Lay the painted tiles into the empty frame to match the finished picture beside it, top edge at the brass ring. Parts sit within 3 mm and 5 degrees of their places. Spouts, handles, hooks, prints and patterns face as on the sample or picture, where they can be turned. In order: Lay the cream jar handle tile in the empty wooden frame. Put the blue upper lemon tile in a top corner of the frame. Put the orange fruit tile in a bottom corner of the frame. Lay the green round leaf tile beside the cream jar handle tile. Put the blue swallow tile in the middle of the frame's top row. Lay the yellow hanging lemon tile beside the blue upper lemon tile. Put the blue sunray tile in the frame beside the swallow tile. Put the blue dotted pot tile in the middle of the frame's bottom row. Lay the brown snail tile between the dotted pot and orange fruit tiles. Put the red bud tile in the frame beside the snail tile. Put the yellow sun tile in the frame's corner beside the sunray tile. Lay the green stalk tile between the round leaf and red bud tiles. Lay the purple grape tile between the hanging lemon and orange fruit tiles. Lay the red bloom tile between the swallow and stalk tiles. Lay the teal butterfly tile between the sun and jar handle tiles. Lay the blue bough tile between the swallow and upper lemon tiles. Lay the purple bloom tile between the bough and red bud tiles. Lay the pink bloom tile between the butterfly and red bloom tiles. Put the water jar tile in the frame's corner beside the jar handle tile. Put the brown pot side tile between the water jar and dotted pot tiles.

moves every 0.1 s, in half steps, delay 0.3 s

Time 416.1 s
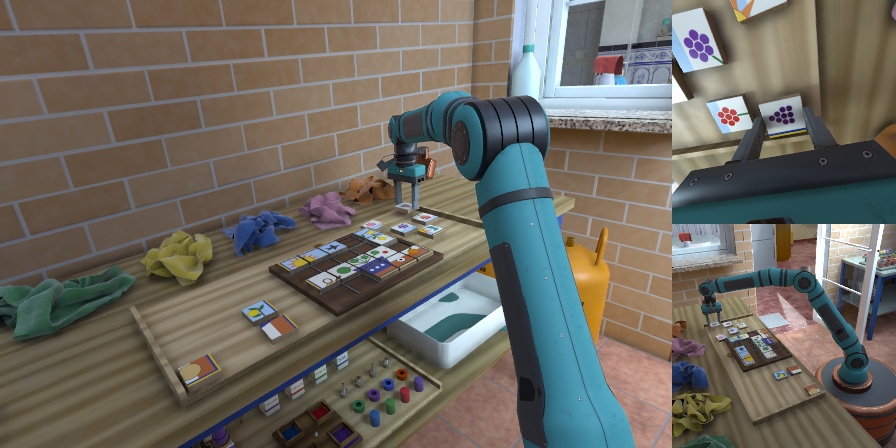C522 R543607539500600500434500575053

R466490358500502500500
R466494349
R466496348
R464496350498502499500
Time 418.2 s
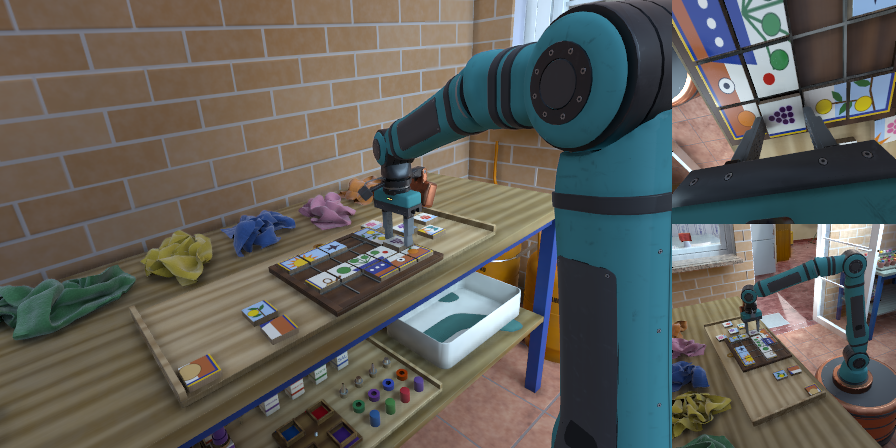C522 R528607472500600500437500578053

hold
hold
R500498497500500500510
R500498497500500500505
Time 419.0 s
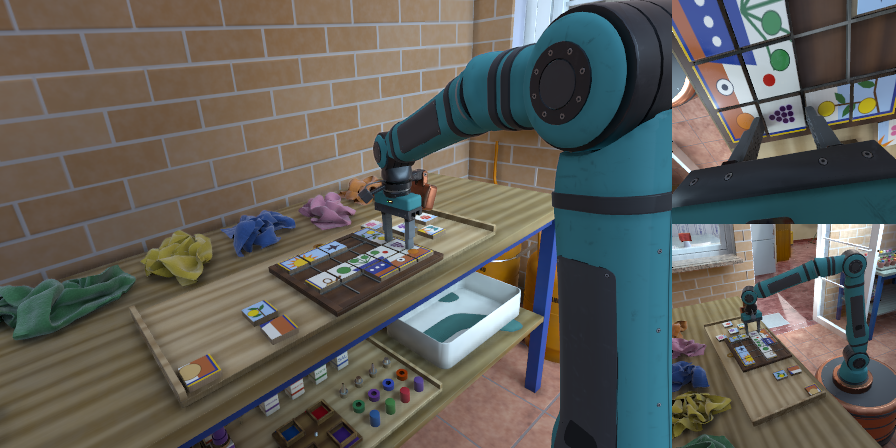C522 R528608472500600500437500578058

R503474505500506500500
R509470518500518500500
R521476538500536500500
R531484561500556500500
R544490582500574500500
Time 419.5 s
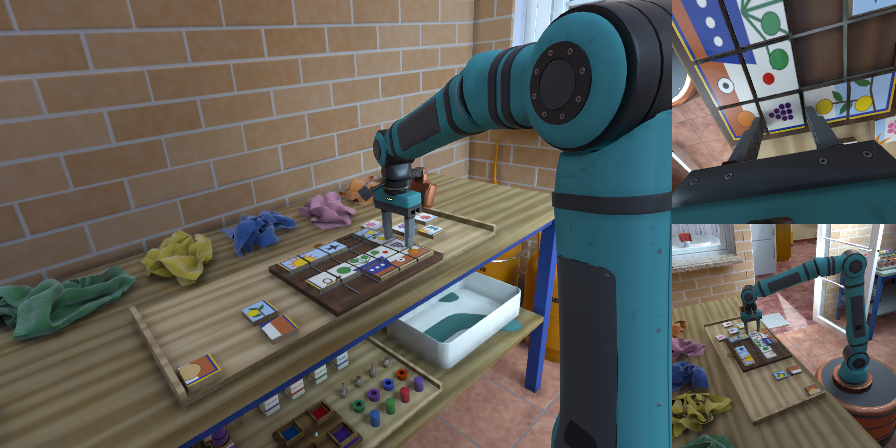C522 R528606472500600500437500578058

R551494599500588500500
R554496606500596500500
R557498609500600500500
R556498608500600498500
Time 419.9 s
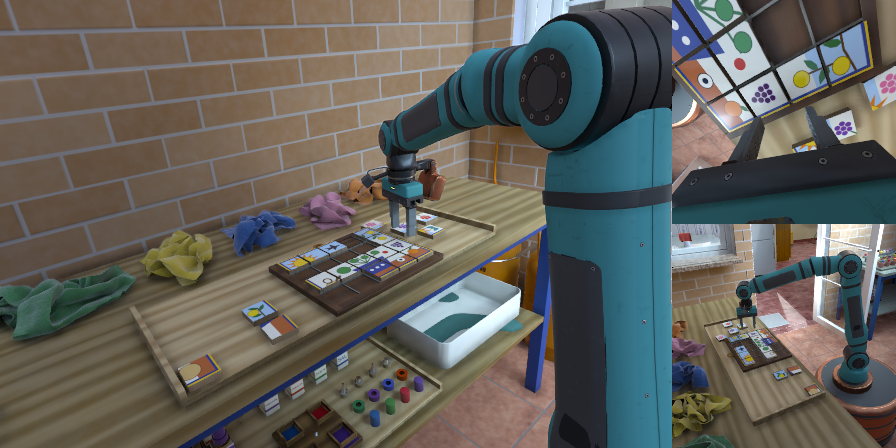C522 R533603482500600500463500593058

R557500609500598498500
R553504601502594498500
R547512591502584499500
R538518573502568499500
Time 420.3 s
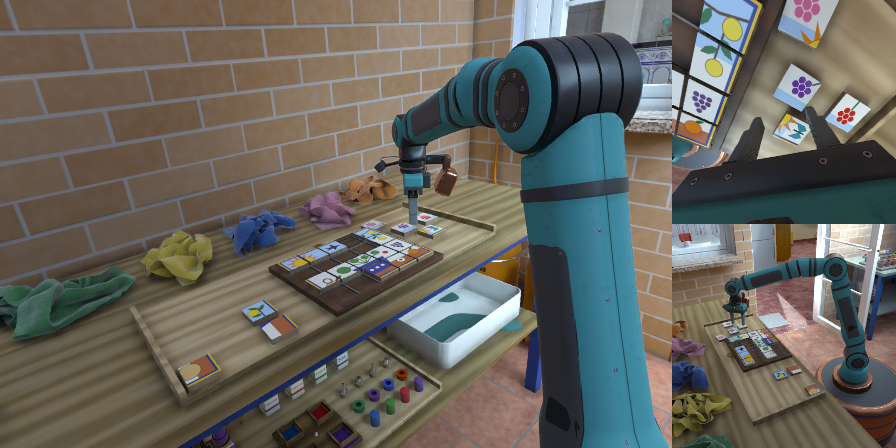C522 R541603499499600499514501599058

R528522554500550500500
R517520533500532500500
R509512514
R503502503
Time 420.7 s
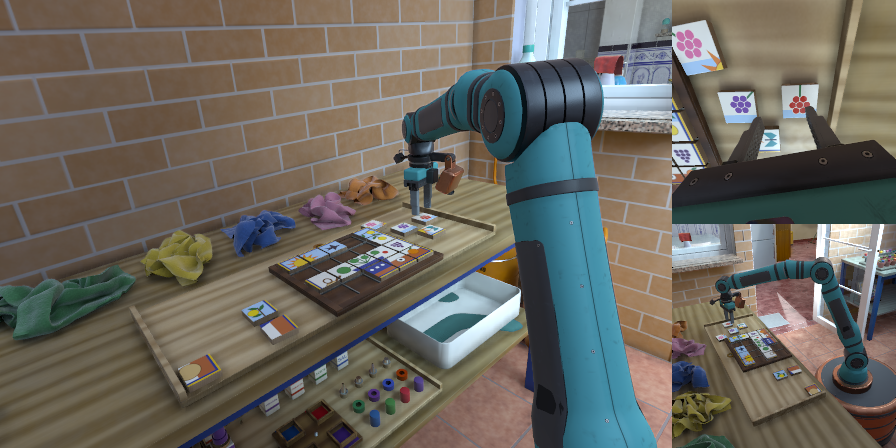C522 R551605518500600500567500574058

hold
hold
R500508497
R500520497
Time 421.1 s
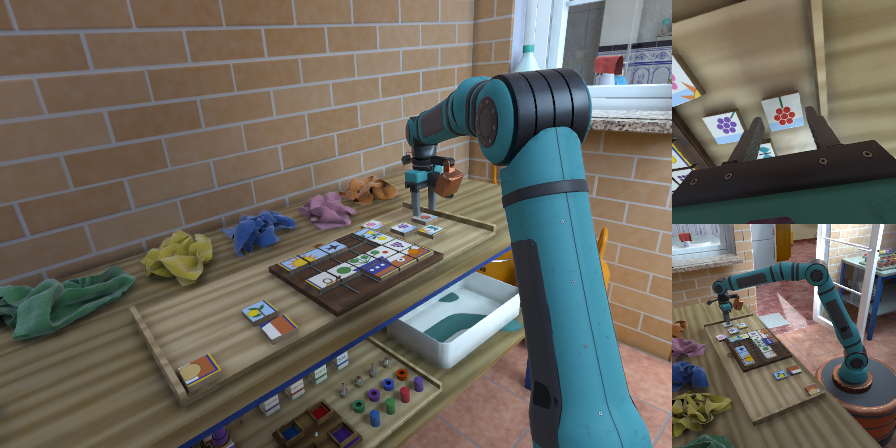C522 R553608522500600499577501563058

R500524497
R500520497
R500512497
hold
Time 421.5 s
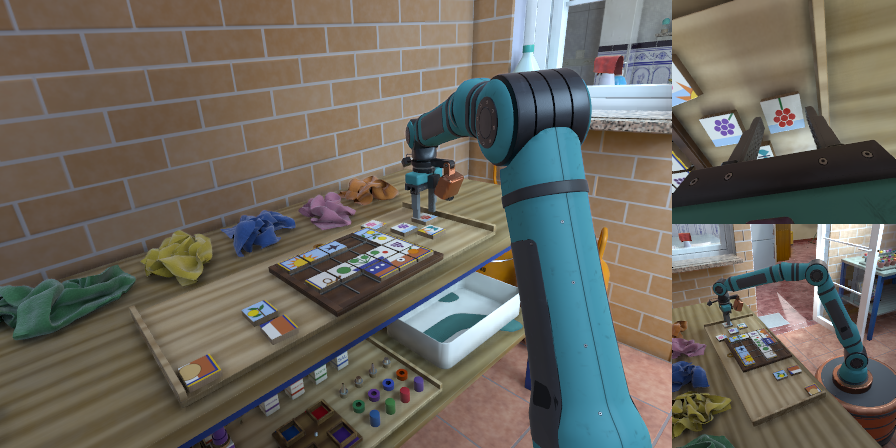C522 R553610522500600499577500564058

hold
R500498497500500500488
hold
hold
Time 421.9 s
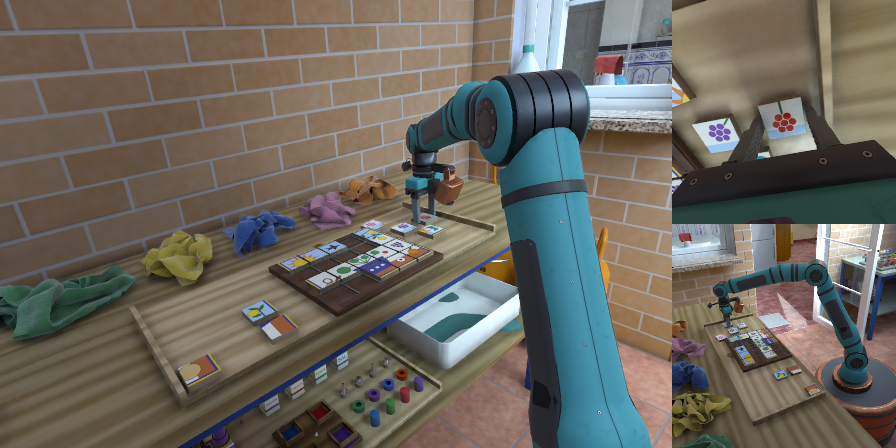C522 R553613522500600499577500564058

hold
R498494499
R498474499
R498450496503498500490
R492436488503488500500
R482442477500472500500
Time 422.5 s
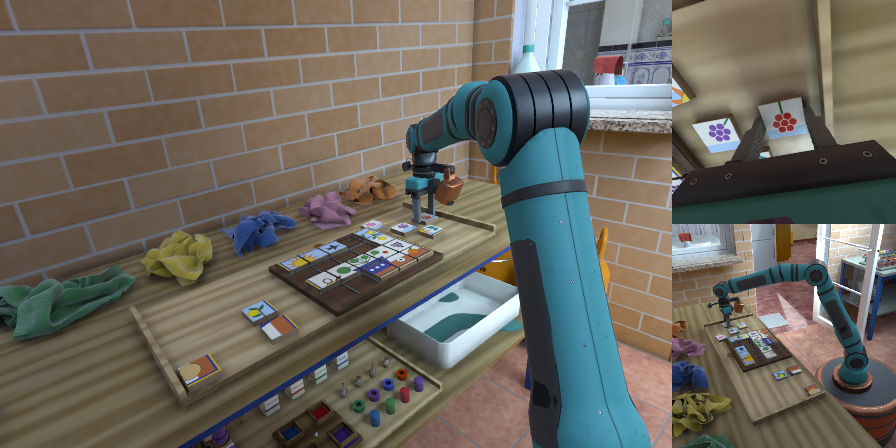C522 R553613522500600499577501564053

R465456464500448500500
R452470452500426500500
R438482437500406500500
R432492431500396500500
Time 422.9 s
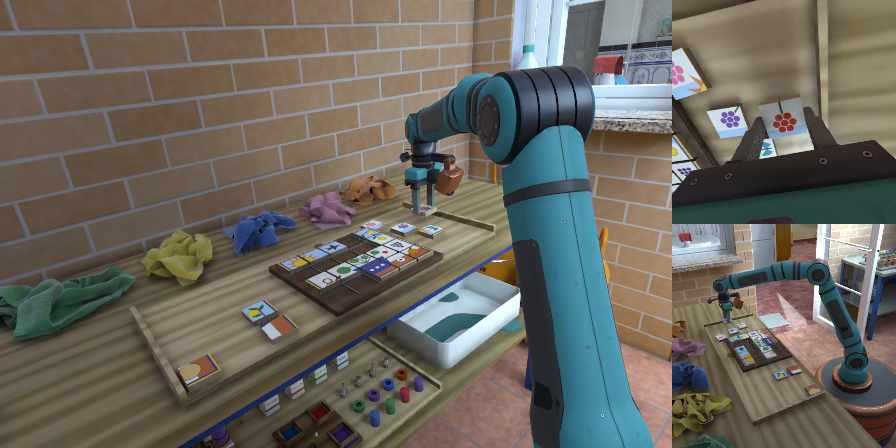C522 R552605521500600500573500569053

R428496428500390500500
R427496426500390500500
R428496425500388500500
R427496425500388502500
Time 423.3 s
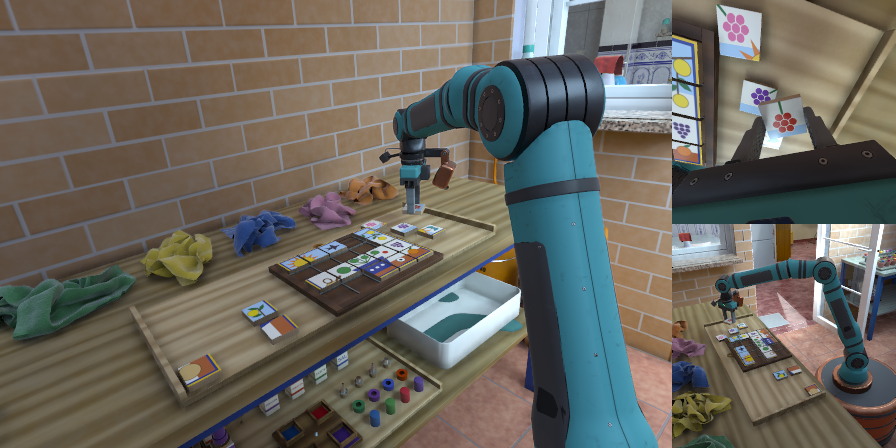C522 R544601513500600500537500593053

R428496426500388502500
R428496426499388502500
R427496427500388500500
R429496427500388500500
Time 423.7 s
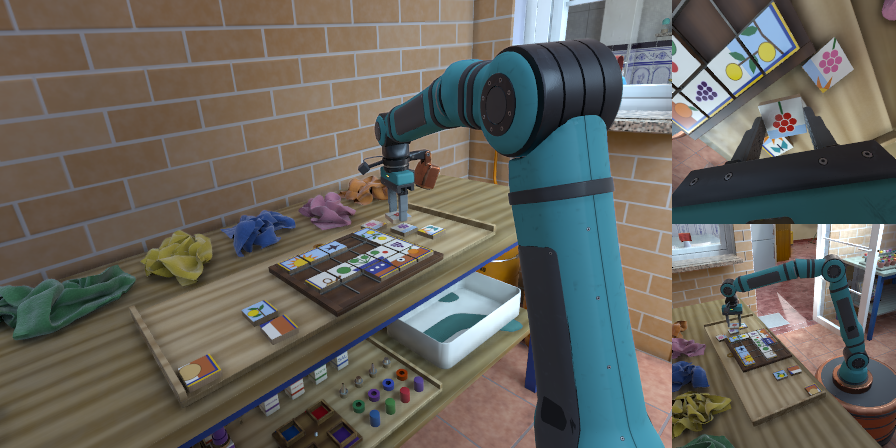C522 R530601499501600500463500593053

R428496427500388500500
R427496426499388503500
R428496426499388503500
R430500428500390502500
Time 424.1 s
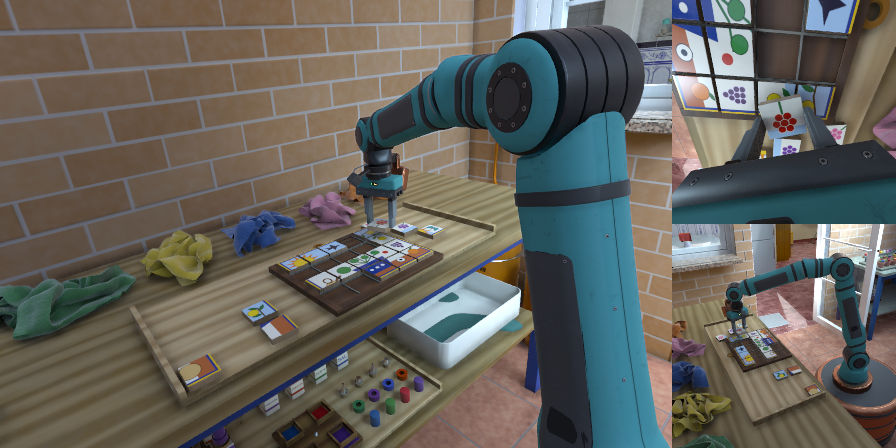C522 R517601487501600500412501548053

R435506433500400500500
R443514443500414500500
R458520458499434502500
R471520468499454502500
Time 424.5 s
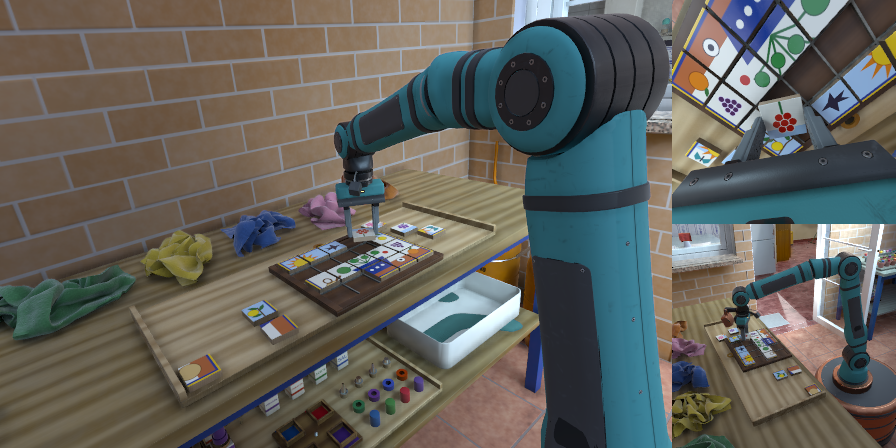C522 R505601474500600500402500482053

R486514481499474502500
R494506491
hold
hold
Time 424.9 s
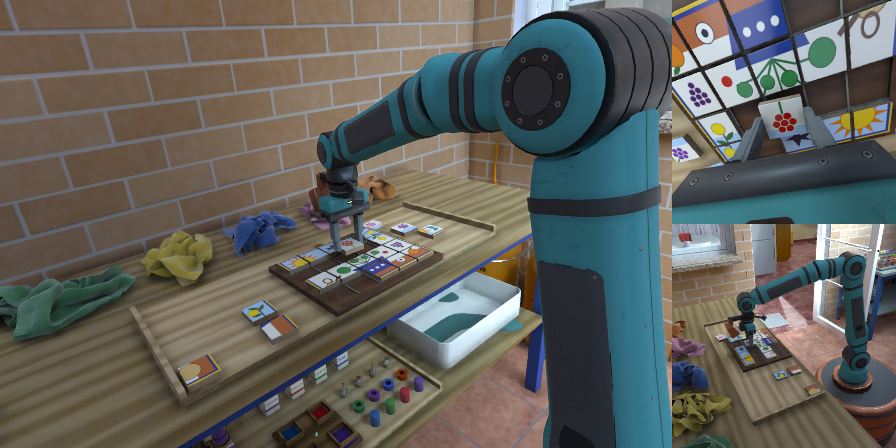C522 R496605466500600500419500441053

hold
R500502500
R500508500
R500514497
R500514497
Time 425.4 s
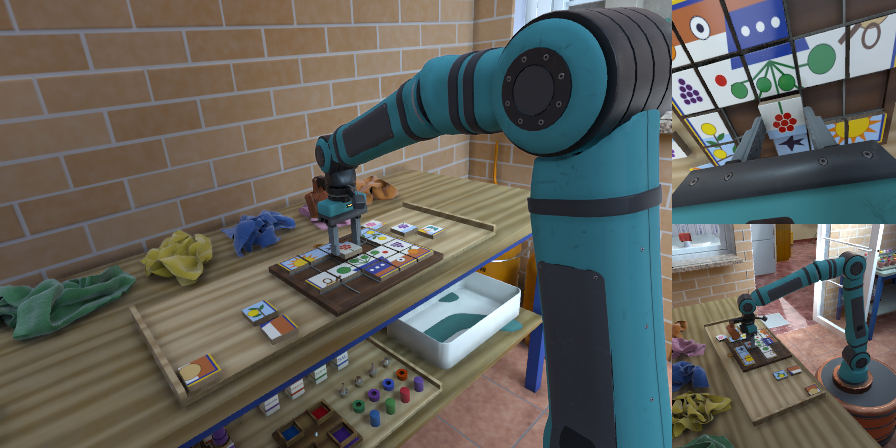C522 R495606465500600500422500437053

R500512497
R501510498
R501506498
hold
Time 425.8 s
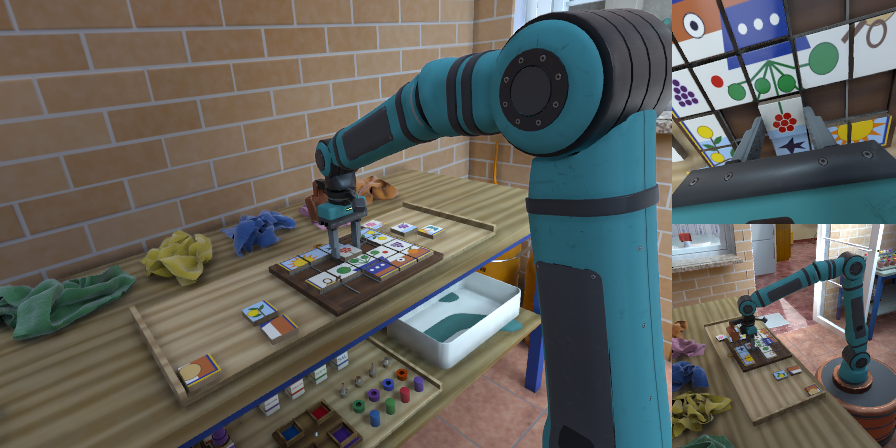C522 R495608465500600500422500437053

hold
R501500498500498500510
R501500498500498500505
hold
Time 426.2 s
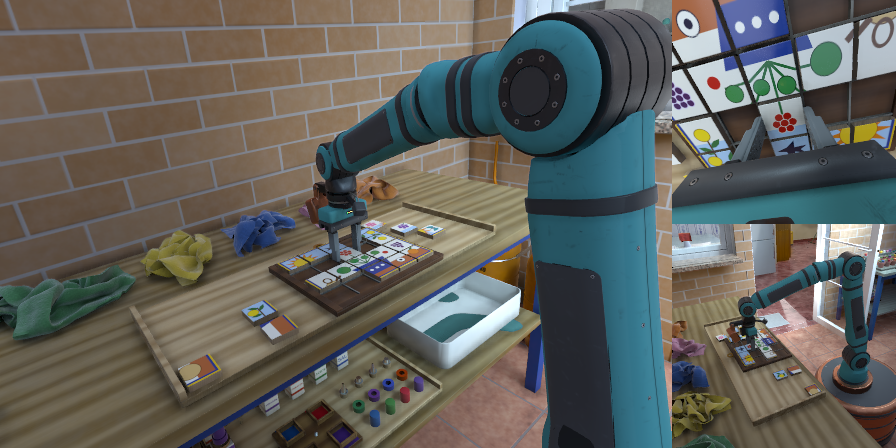C522 R495610465500600500422500437053

hold
R500494497
R498482499500502500500
R503468500500500500500
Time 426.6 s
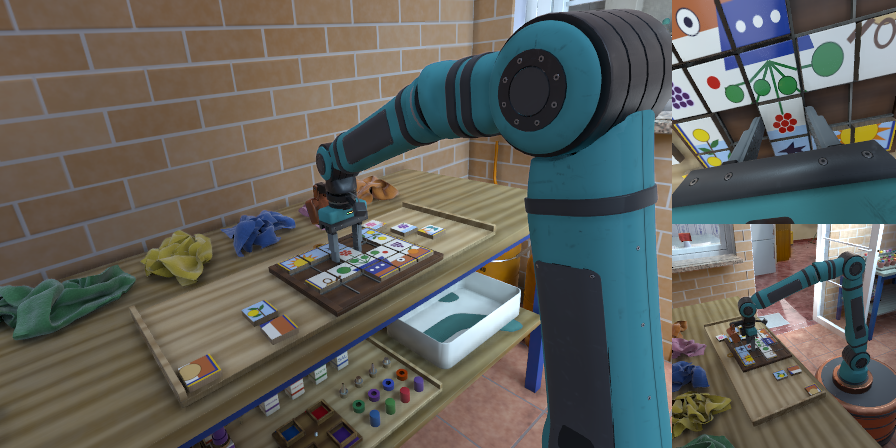C522 R495610465500600500423500437058

R516462508500490500500
R535466518500474500500
R563476534500452500500
R587484550500434500500
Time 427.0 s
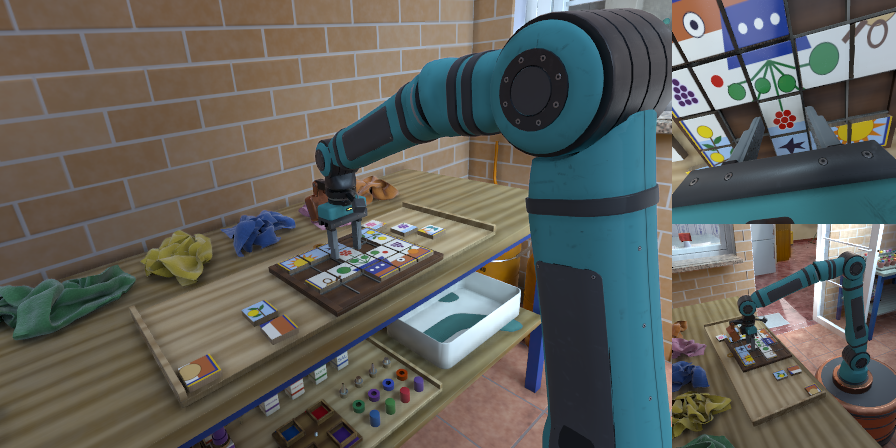C522 R495607465500600500423500437058

R611490563500418500500
R626494570500408500500
R632498574500400500500
R633498574502398499500
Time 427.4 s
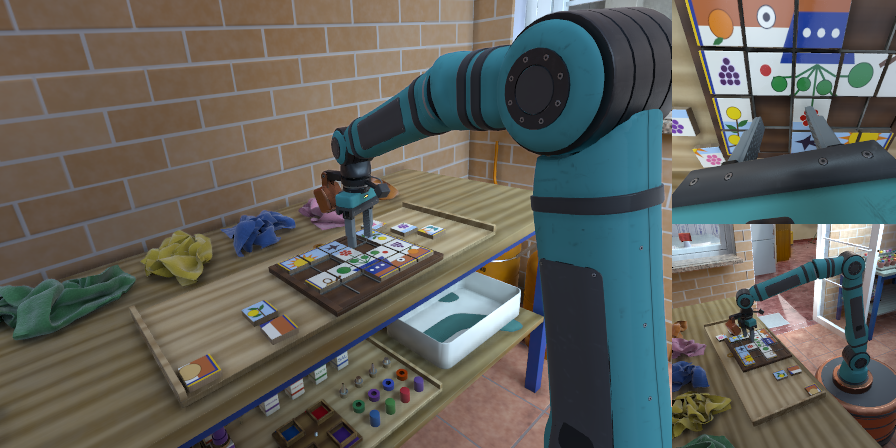C522 R507603472500600500445500417058

R632500574502398500500
R631502573502402498500
R621506567500410498500
R603514558500422498500
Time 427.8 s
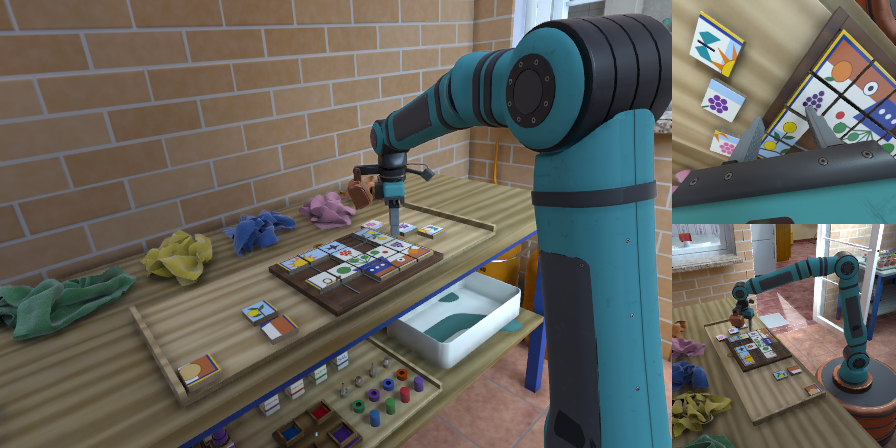C522 R529603485499600500501500400058

R578520543501440498500
R554524531501456498500
R528518516501476498500
hold
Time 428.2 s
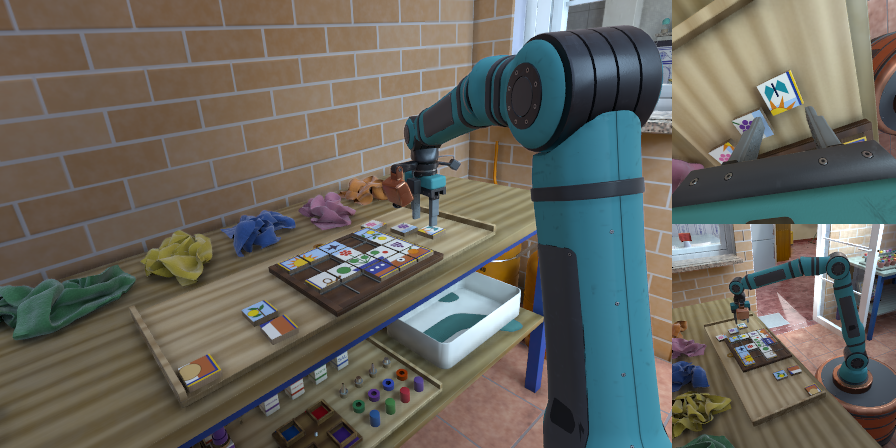C522 R550605496499600500551500414058

hold
hold
hold
hold
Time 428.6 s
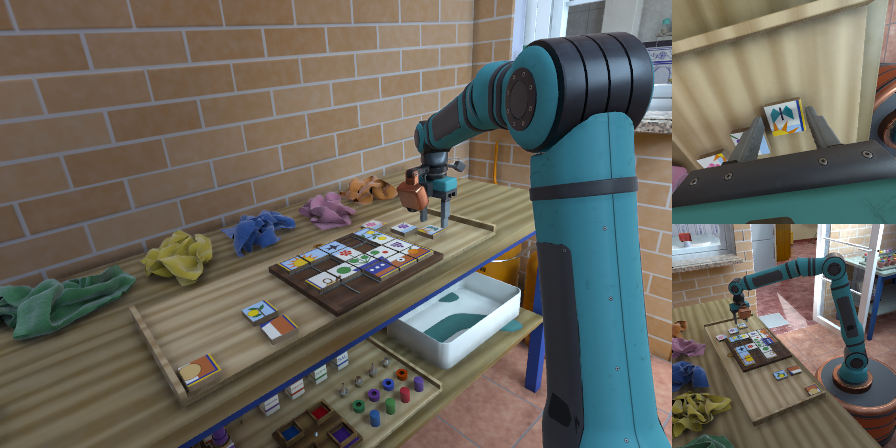C522 R555608500500600500564500423058

R500508497
R500520497
R500524497
R500520497
R500512497
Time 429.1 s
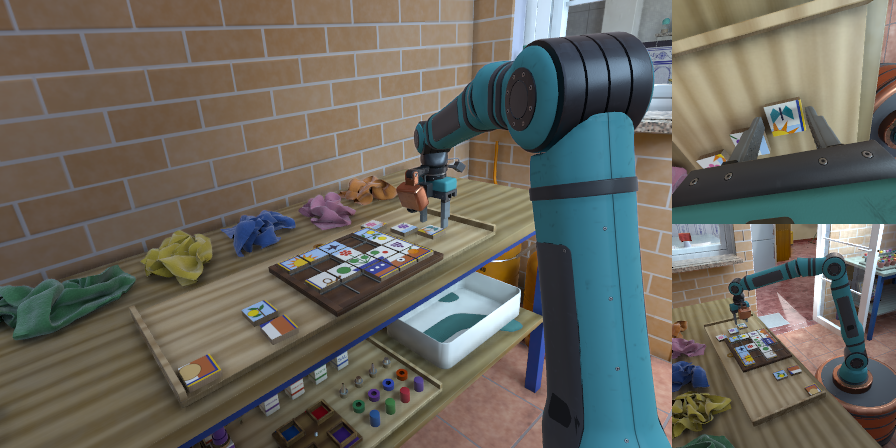C522 R555609499500600500563500423058

hold
R500500497
R500498497500500500488
hold
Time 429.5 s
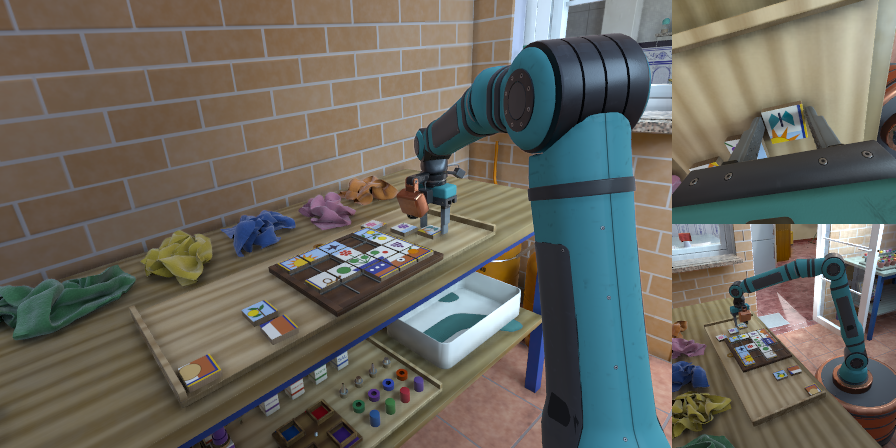C522 R555613499500600500563500423058

hold
hold
R500494497
R500474497500500500490
R498450496
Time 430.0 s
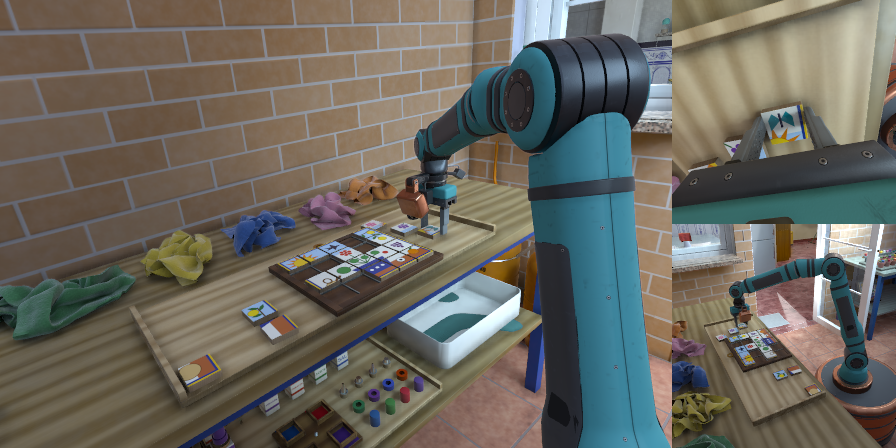C522 R555613499500600500563500423053

R485438487500508500500
R466442475500518500500
R437458457500534500500
R414470441502548501500
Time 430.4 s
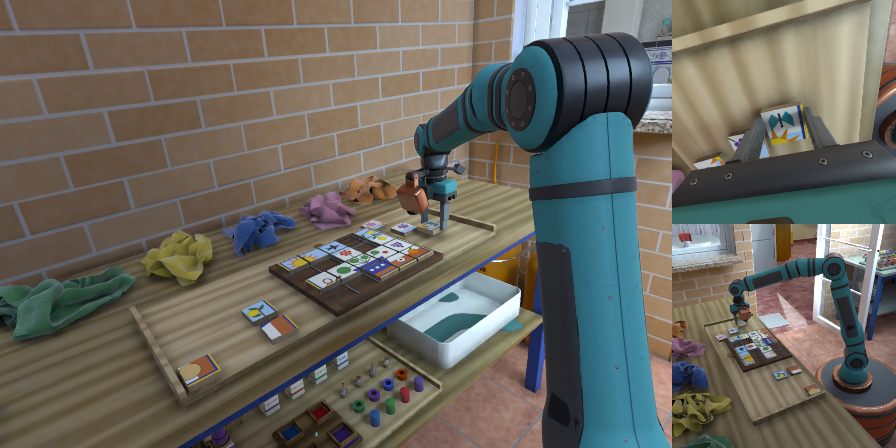C522 R555608499500600500563500423053

R390482424502560501500
R378490415500568500500
R371494410500570500500
R371498410500572500500
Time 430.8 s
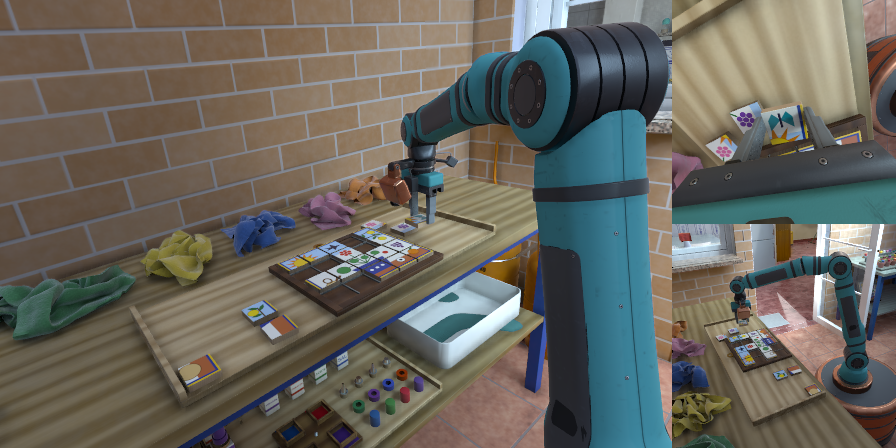C522 R544602492500600500545500411053

R369498410500572502500
R370498411500572502500
R370498410500572502500
R369498410500572502500
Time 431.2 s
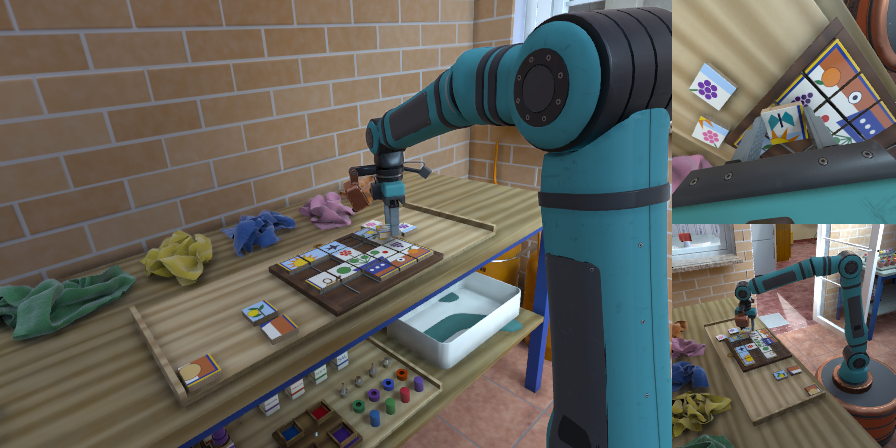C522 R522601477501600500504500400053

R369498408500572502500
R372500410501572502500
R382506420500564500500
R398512430498556501500
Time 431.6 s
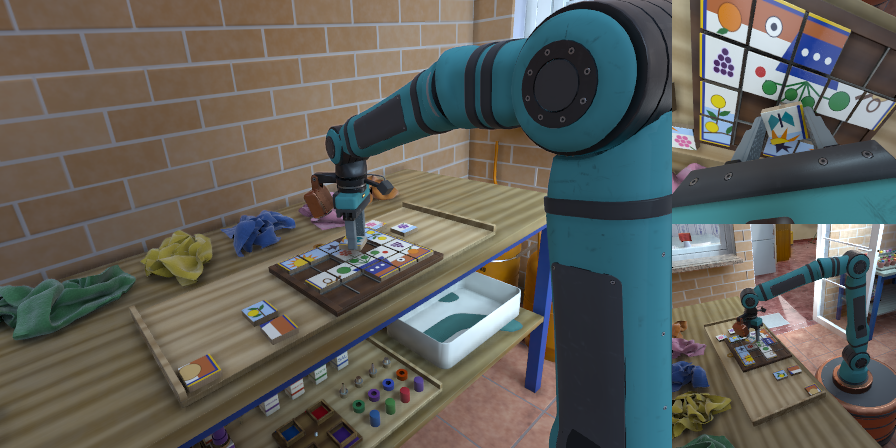C522 R499601461501600500461500408053

R424520448498542501500
R446522463500530503500
R473516480501518501500
R488506490
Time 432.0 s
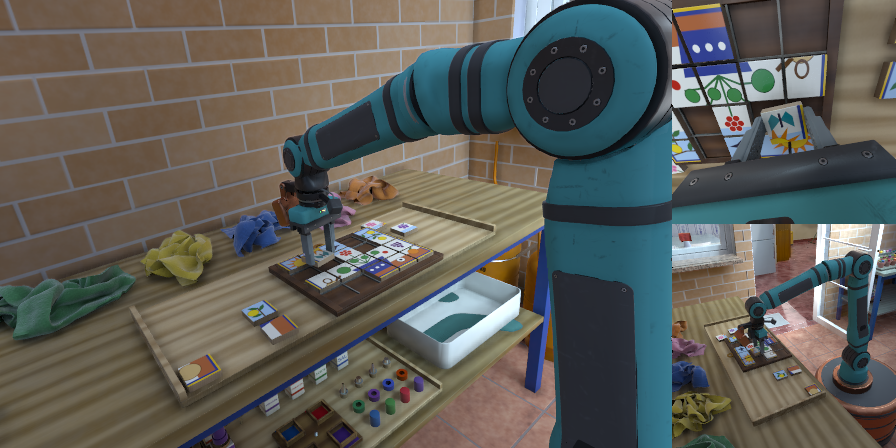C522 R479603448501600500429501429053

R500500497500502500500
hold
hold
hold
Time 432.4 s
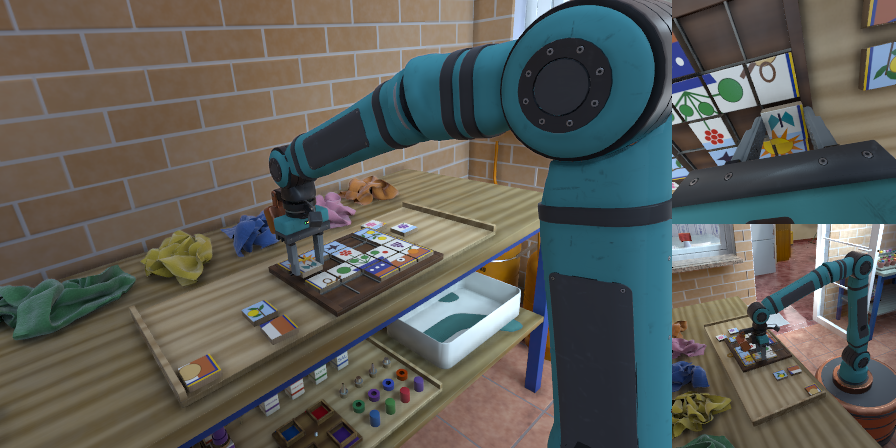C522 R474606444500600500422500437053

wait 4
R503502500
R503508500
R501512498
R501514498
R501512498
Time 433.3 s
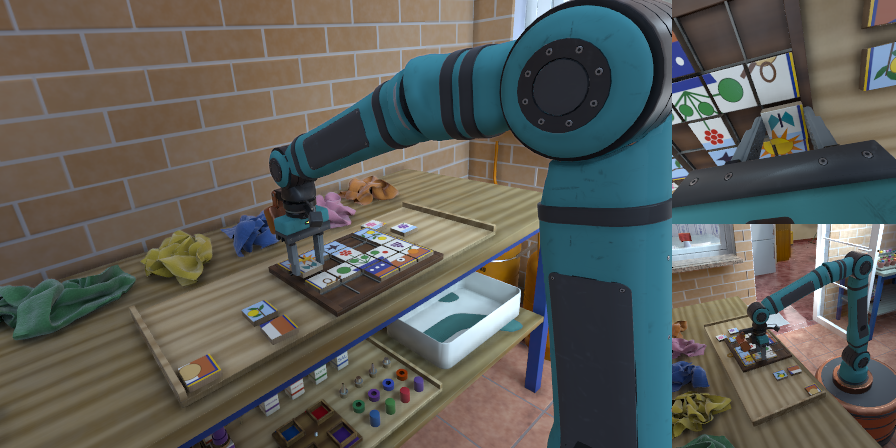C522 R474606444500600500422500437053

R501512498
hold
hold
R501498498
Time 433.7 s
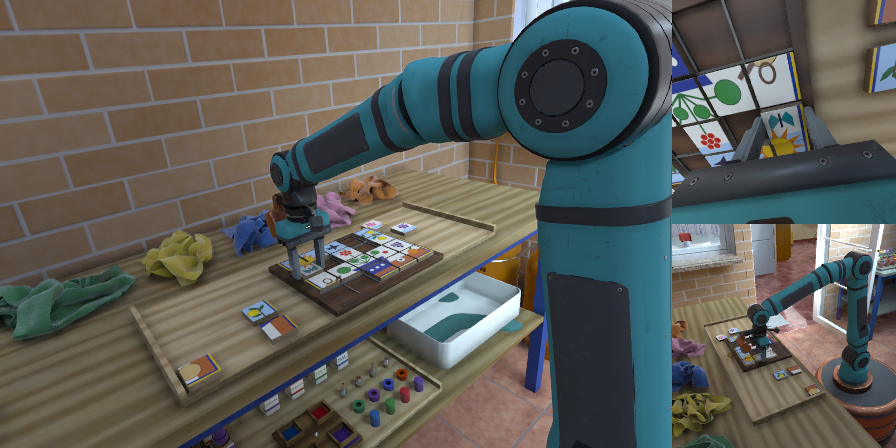C522 R474608444500600500422500437053

hold
hold
R501498498500500500510
R501498498500500500505
hold
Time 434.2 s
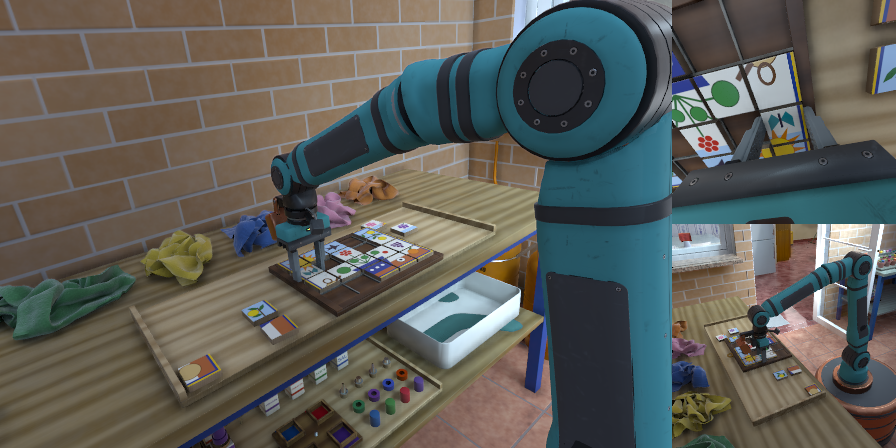C522 R474610444500600500422500437053

hold
R501490498
R501476498
R496466492
R487464481
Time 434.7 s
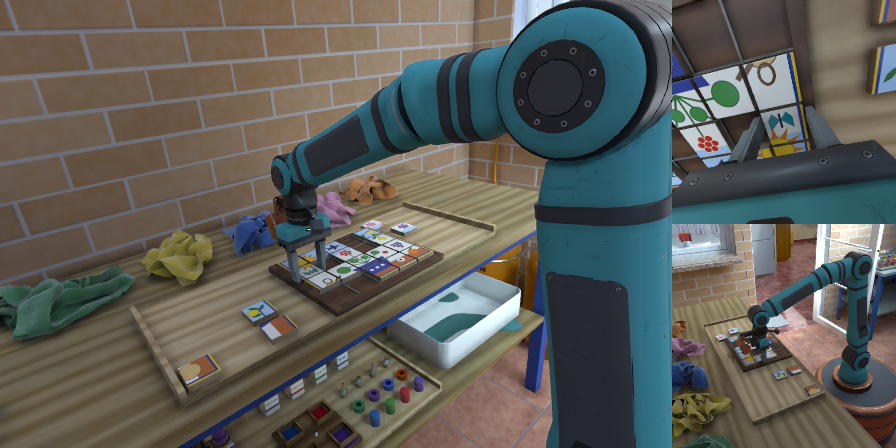C522 R474610444500600500422500437058

R470470460
R453478441
R436486420500502500500
R426494407
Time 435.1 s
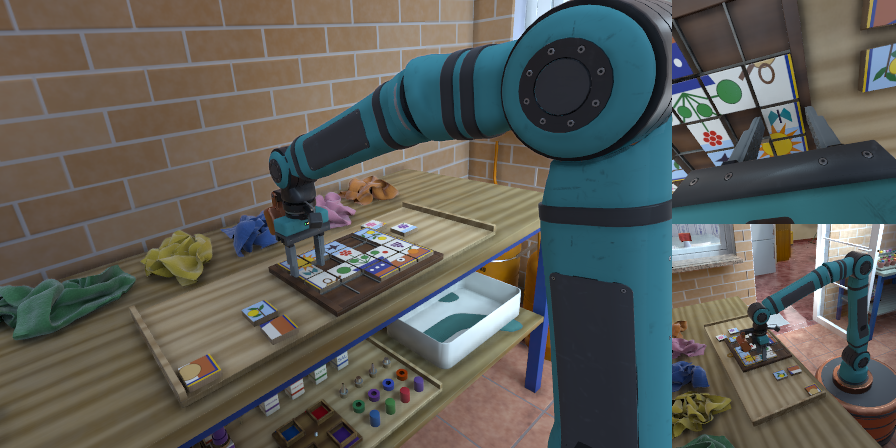C522 R473606443500600500422500437058

R424502403
R431512410
R443520427499502502500
R458526446
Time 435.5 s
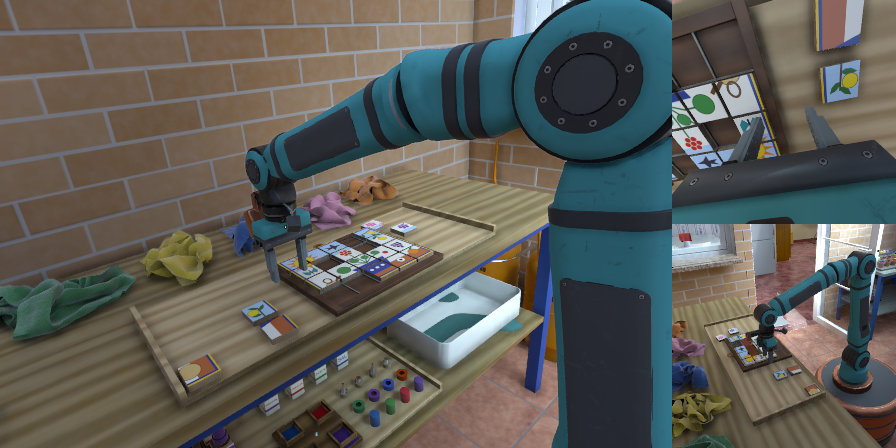C522 R463603431500600500422501438058

R475522467
R490512484
R498504493
hold
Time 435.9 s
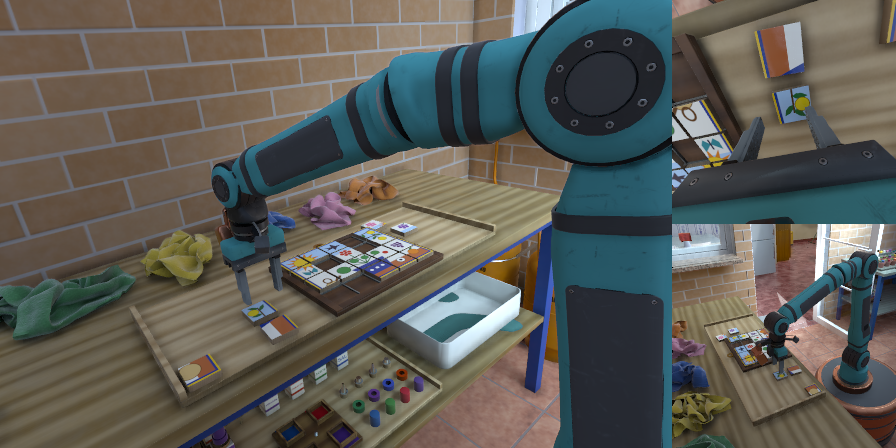C522 R453605419500600500421501438058

hold
hold
R503508500
R503520500
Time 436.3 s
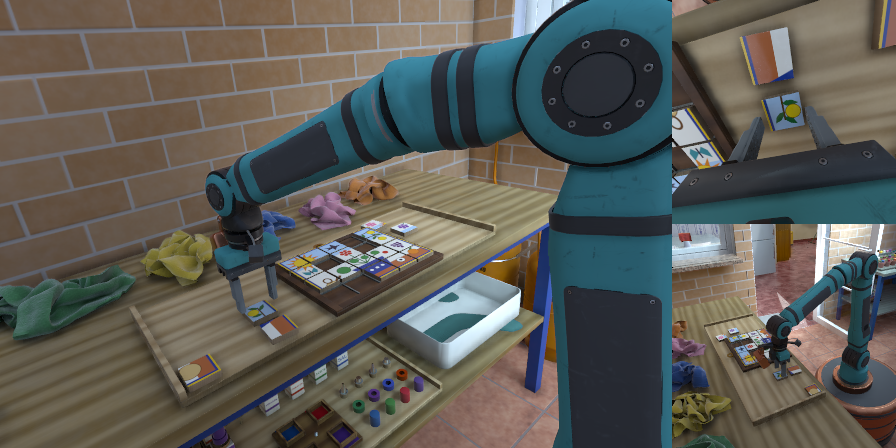C522 R451608415500600500421500438058

R503524500
R501520498
R501512498
hold
hold
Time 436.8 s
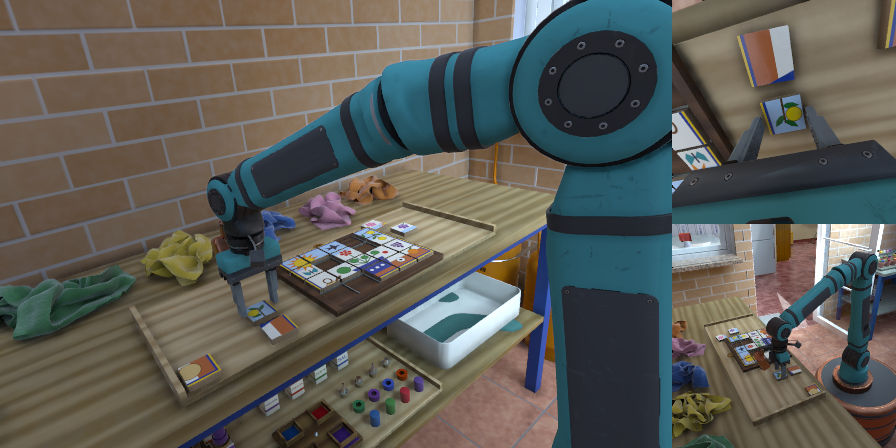C522 R451611416500600500421500438058

R503498500500500500488
hold
hold
hold
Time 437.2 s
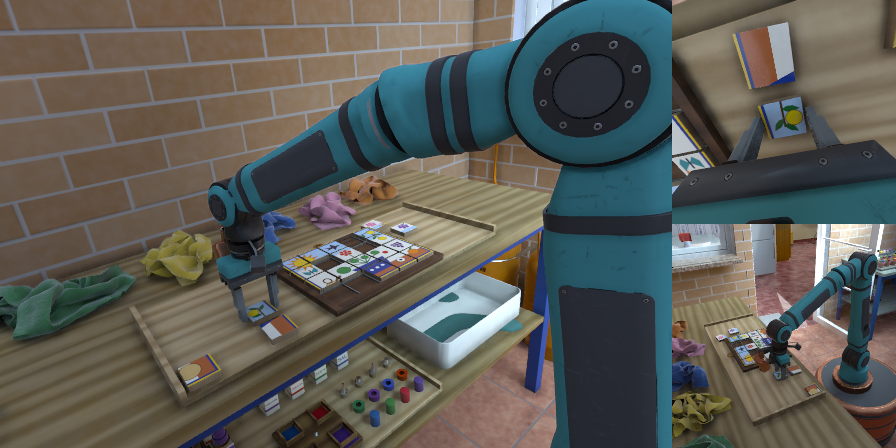C522 R451613415500600500421500438058

R501494498
R501474498
R503452502500498500490
R513440515500490500500
R524444534500478500500
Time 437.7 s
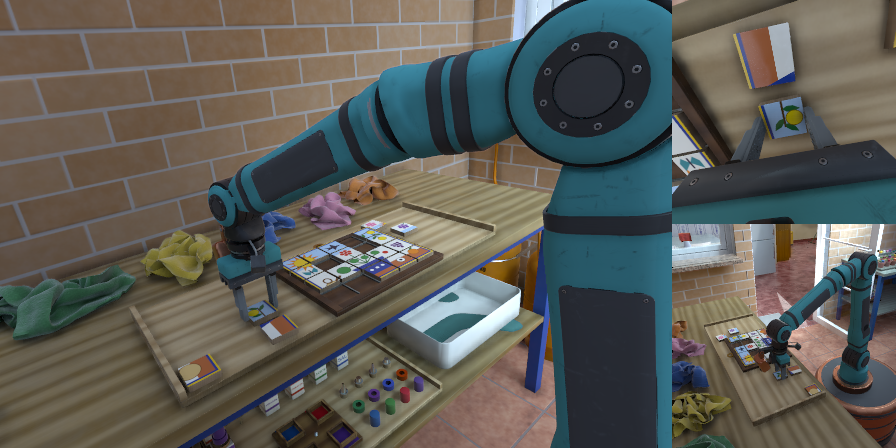C522 R451613415500600500421500438053

R543458561500460500500
R558470585500444500500
R574484607500430500500
R583492621500422500500
